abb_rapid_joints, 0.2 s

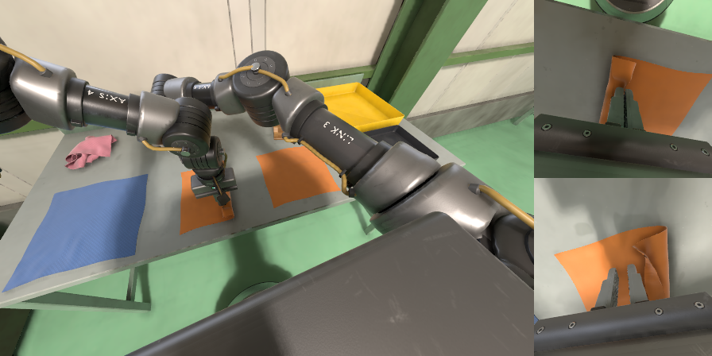R joints 98 -13 -114 52 -75 22 -18, 594 22 33, 0 0 -100, -10 -100 0, 16. L joints 112 -5 -119 105 -55 14 -167, 439 -4 42, 0 0 -100, 9 100 0, 2. Torso joints 634. Base. Head -22 52. Camera 120 -28 523, 57 -23 -79, -37 -93 0
T_ROB_R: MoveAbsJ [98.4,-12.7,-113.8,52.5,-74.5,22.0,-18.0], vmax, fine, tool0;
T_ROB_R: g_MoveTo 15.6;
T_ROB_L: MoveAbsJ [112.3,-4.6,-118.9,105.4,-54.8,13.7,-166.7], vmax, fine, tool0;
T_ROB_L: g_MoveTo 1.6;
Set_torso [633.8];
Set_base [0.0,0.0,0.0];
Set_head [-21.8,51.8];

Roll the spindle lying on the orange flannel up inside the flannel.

T_ROB_R: MoveAbsJ [98.4,-12.9,-113.9,52.3,-74.6,22.1,-18.1], vmax, fine, tool0;
T_ROB_L: MoveAbsJ [110.7,1.2,-118.0,108.9,-51.0,9.9,-168.3], vmax, fine, tool0;
T_ROB_L: g_MoveTo 0.0;
